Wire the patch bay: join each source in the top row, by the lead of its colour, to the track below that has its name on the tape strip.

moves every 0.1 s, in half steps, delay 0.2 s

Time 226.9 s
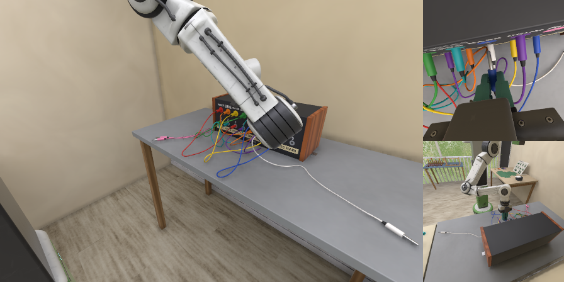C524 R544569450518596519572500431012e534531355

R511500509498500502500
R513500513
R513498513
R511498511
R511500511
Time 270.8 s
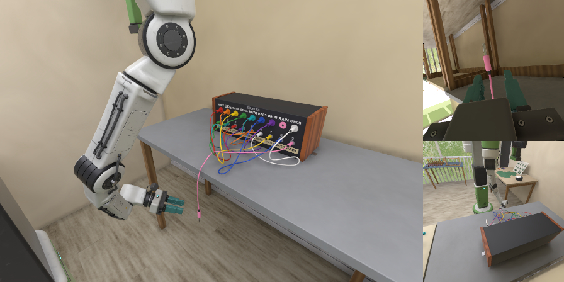C524 R464649410594535501498502600036e423564360

R555518488498500504500
R549518490
R542516495498500502500
R534514498
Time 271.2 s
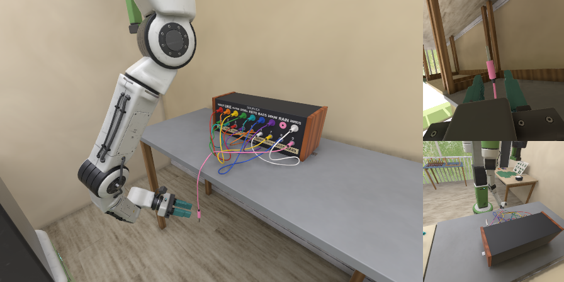C524 R474653408593537501498503600036e427565358

R524510498
R514506499
R506502500
hold
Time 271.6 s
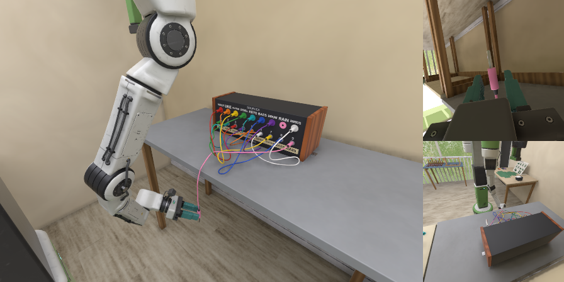C524 R481656407593538500498504600036e431567357

hold
hold
R500500500500500500464
hold
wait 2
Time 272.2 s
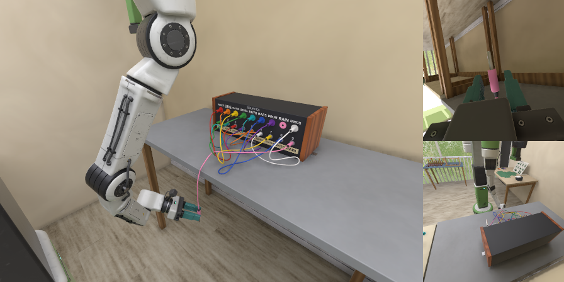C524 R482656407593538500498504600036e431568357

hold
hold
hold
hold
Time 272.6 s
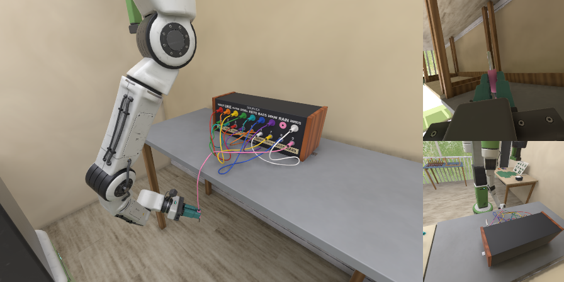C524 R482656407593538500498504600013e431568357

R492496501
R478488500
R462480499
R446470498
R444468498
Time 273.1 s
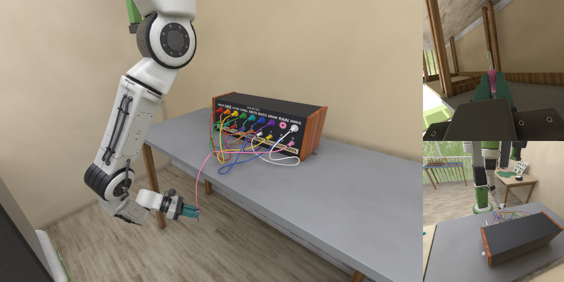C524 R480655407593538500498504600012e430567357

R454474499
R472484500
hold
hold
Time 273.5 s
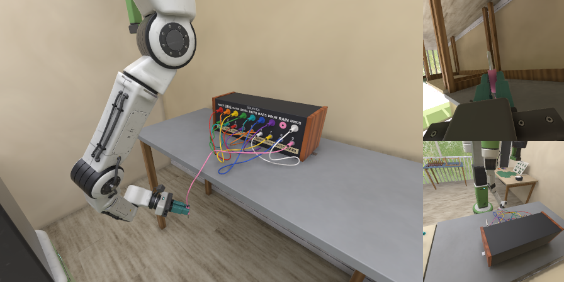C524 R469649407593538500498504600012e424563355

hold
hold
R500498500
R500490500e506494498
R500478500e506480500
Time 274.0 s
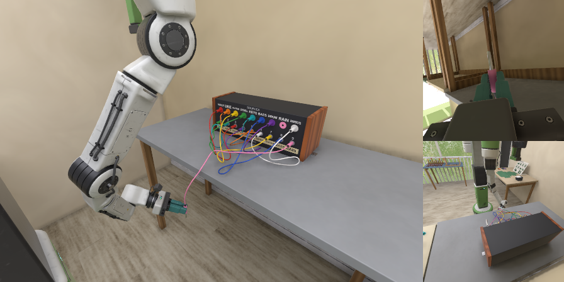C524 R468649407593538500498504600012e424562355

R500462500e502464500
R500450500e498454496
R500444500e495450492
R500448500e498454496
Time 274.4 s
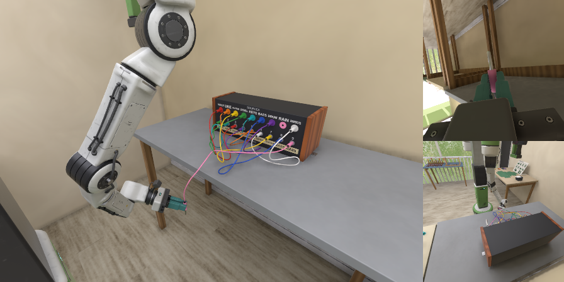C524 R468642407593538500498504600012e424558355

R500456500e500458502
R500458500e500458502
R500458500e500458502
R500458500e500458502
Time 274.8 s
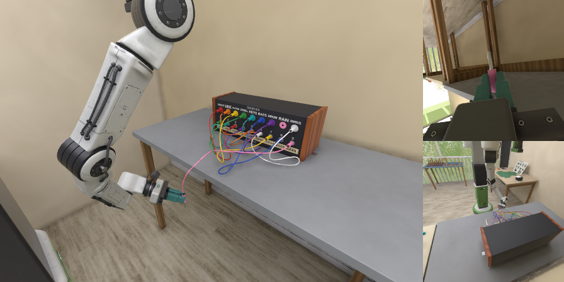C524 R468632407593538500498504600012e424548354

R500464500e502460506
R500476500e505470510
hold
hold
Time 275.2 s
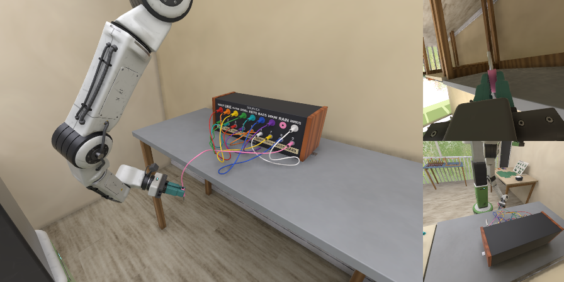C524 R468624407593538500498504600012e424539354

R500498500
hold
hold
R500488498500502500500
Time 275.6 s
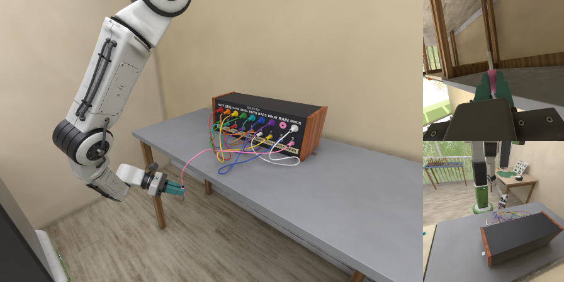C524 R468623407593538500498504600012e424538355

R498474494500506502500
R495450490499514508500
R497430486499524516500
R499412482502536522500
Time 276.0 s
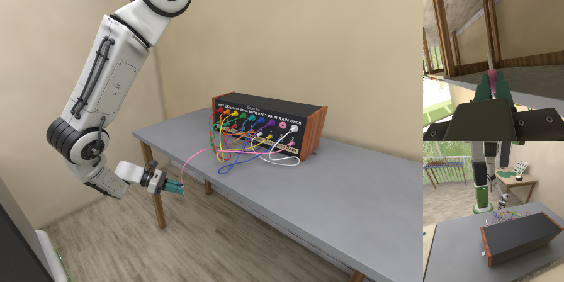C524 R467620406592539497501504600012e423536353

R503402480504544528500
R511398483506550530500
R521400486510552529500
R533404492512552529500
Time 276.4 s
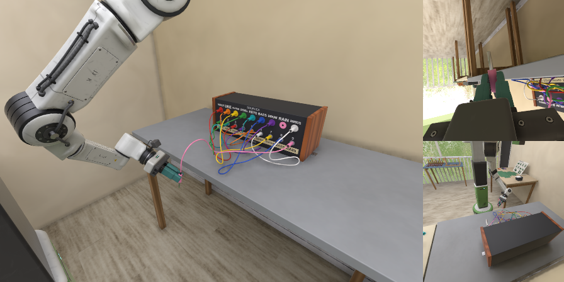C524 R467601402579556475527505596012e408523351

R544410495516552529500
R554416500518554527500
R564424503522554524500
R575434509524554522500e517518657
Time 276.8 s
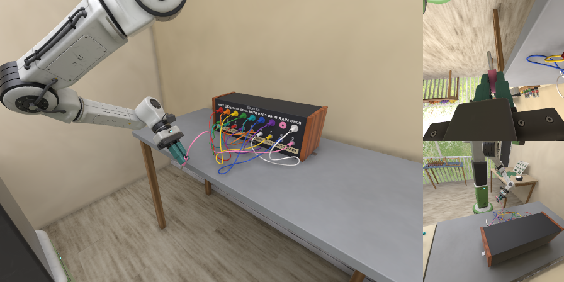C524 R473584401555572458556506583012e395509366

R579442514525552518500e550536667
R582452518527550516500e579554657
R582460520527548514500e603560645
R582468522527546510500e620548640
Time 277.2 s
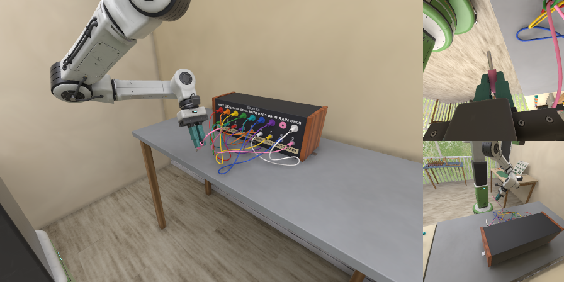C524 R490569403521588457585505552012e398512398

R584472524529546508500e632532633
R586476526530548504500e641520620
R590478528530548502500e646506606
R594482529532550500500e647490594
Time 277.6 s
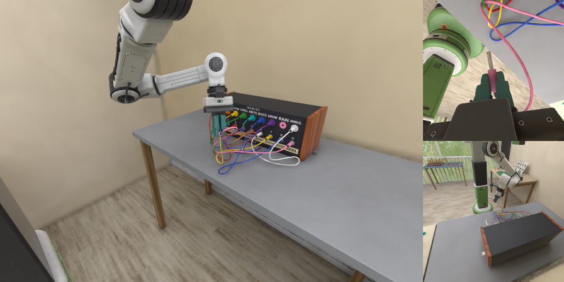C524 R507562408502596472597505522012e422522428

R601486533534552496500e646454600
R605492539534554494500e642412606
R607500544531556490500e631394591
R608508546531556486500e606414558
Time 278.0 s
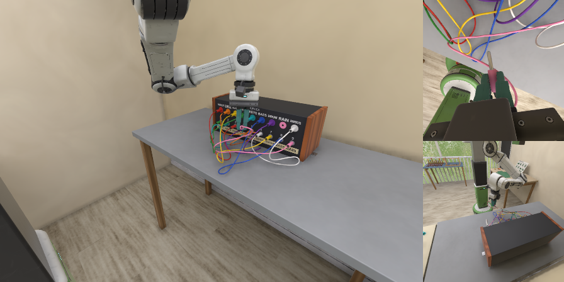C524 R528559415496600496599503486012e453519449

R604522549531554482500e576446531
R596532549527552480500e547474511
R580538546521546482500e520496501
R561538542517536485500
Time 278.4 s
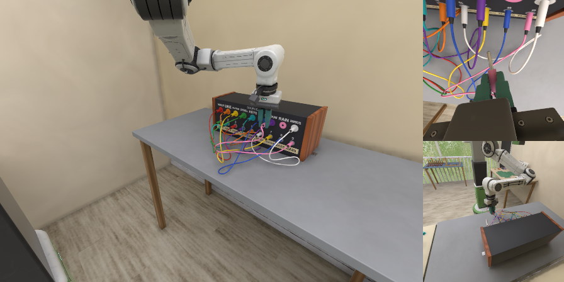C524 R547561423506599516589502454012e476502463

R538532529511522489500
R519522519506512494500
R507510510502506498500
R500504504
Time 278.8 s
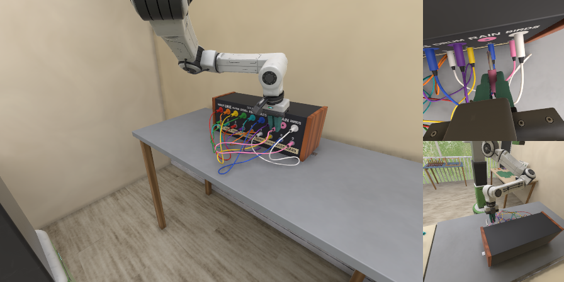C524 R562569432522594524573500432012e480502463

hold
hold
R502500504
R507500510
R511500513
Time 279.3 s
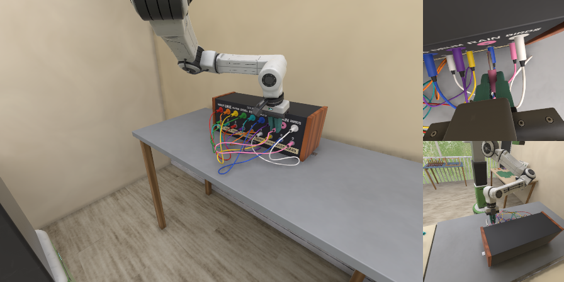C524 R562569433523594524572500430012e479502463

R513498513
R511498511
R511498511
R513500513
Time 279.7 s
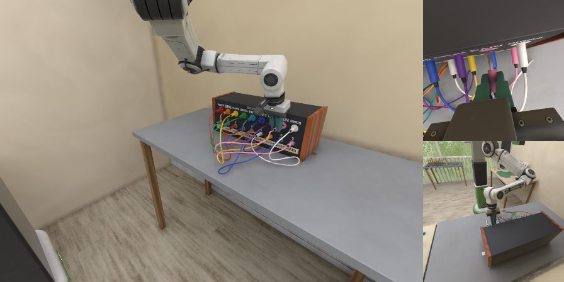C524 R564570435523594524572500430012e480501463

R517500517
R520500521
R522498524
R524498524
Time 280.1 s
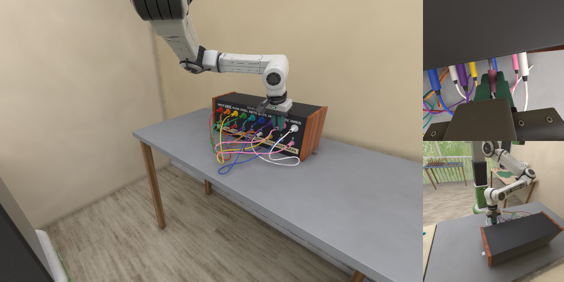C524 R567570437523594524572500430012e481501463

R526498528e512490503
R520498523
hold
R507496510
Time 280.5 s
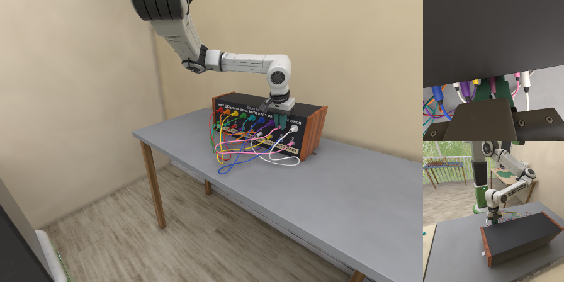C524 R570570440521595523572501431012e483500463

R502496504
R500496502
hold
hold
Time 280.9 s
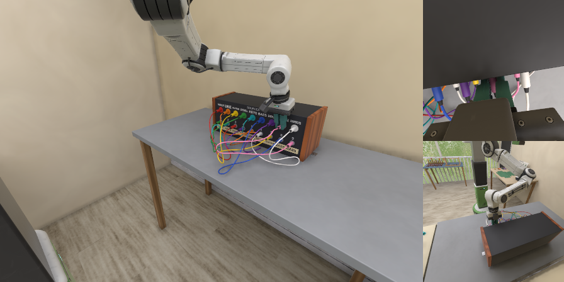C524 R570570440522595523572500430012e483500463

R500496502502500498538
hold
hold
hold
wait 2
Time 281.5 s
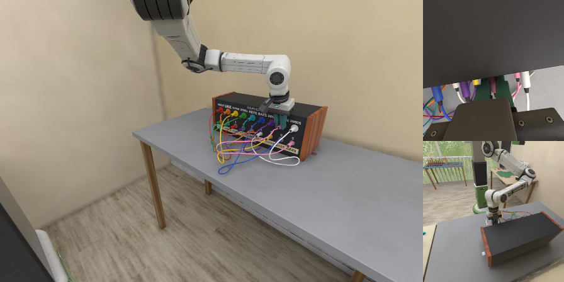C524 R570570440523594524572500430012e483500463

hold
hold
hold
hold
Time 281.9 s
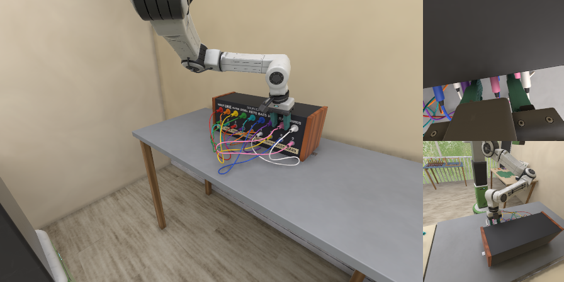C524 R570569441523594524572500430047e483500463

R498494498
R494484496
R484468495
R470452494502500498500
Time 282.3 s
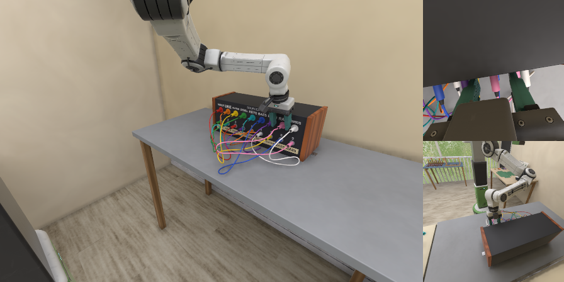C524 R569569441523594524572500430050e482500463

R454440497504500498500e459466515
R438432500504500496500e445458514
R426434507504500496500e423456514
R415442514506500496500
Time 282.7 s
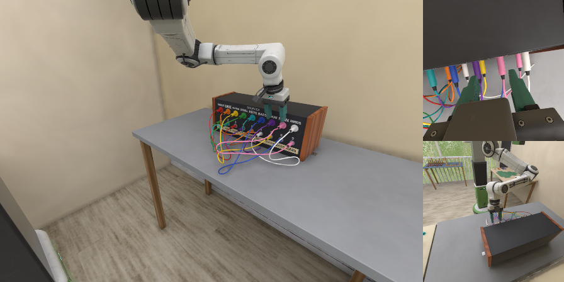C524 R562558440525593526572500430050e477496465

R411450518506500496500
R407458521506500496500
R405462523506500496500e380456479
R404464525506500496500e375450467
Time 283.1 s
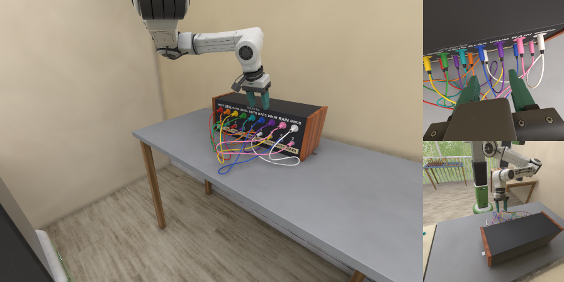C524 R546547442528592529572500430050e458487466

R409468523504500496500
R419472520504500496500e385482440
R437478517e407504441
R459486513
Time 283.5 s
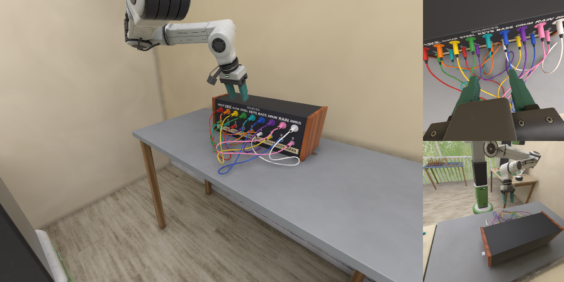C524 R524539448532589533572500430050e432478460

R476494508
hold
R498498500
hold
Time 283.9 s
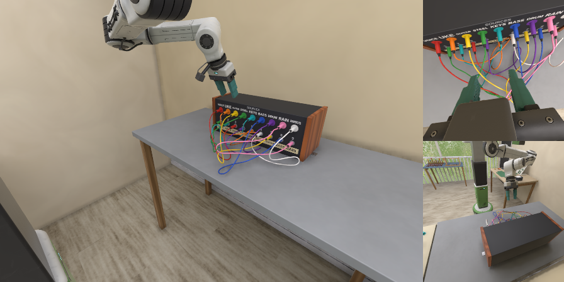C524 R516537450532589533572500430050e418478450

hold
hold
hold
hold
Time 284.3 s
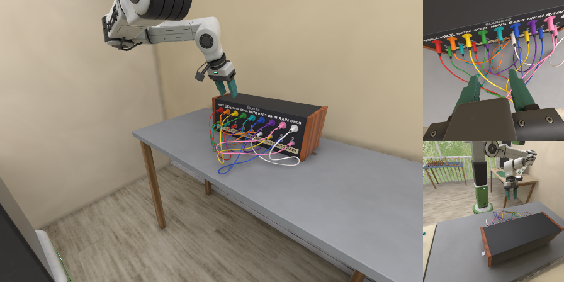C524 R516536450532589533572500430050e417477450

hold
hold
hold
hold
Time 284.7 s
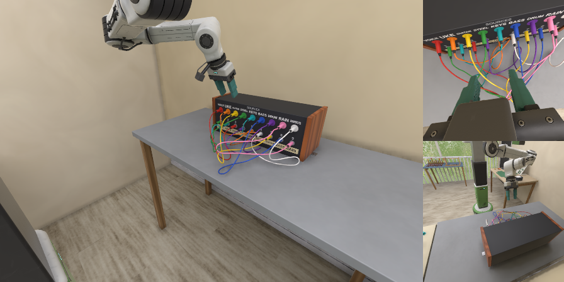C524 R516536450532589533572500430050e417477450

done
